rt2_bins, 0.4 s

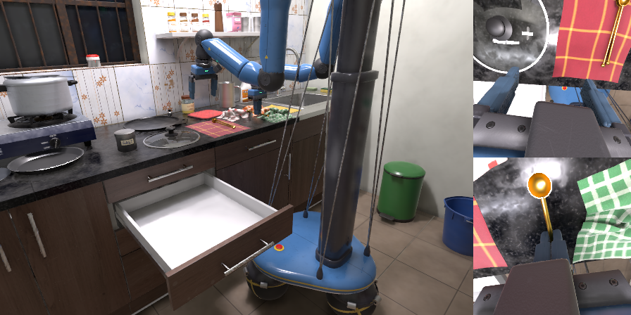R 418 -53 850, 0 0 -100, -4 -100 0, 5. L 406 295 992, 22 -3 -98, -12 -99 0, 94. Base. Camera -614 994 1182, 70 -61 -37, -66 -75 -4

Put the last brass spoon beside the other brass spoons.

0 142 170 136 128 128 130 243 128 128 128 128 128 128 0 128 128 128
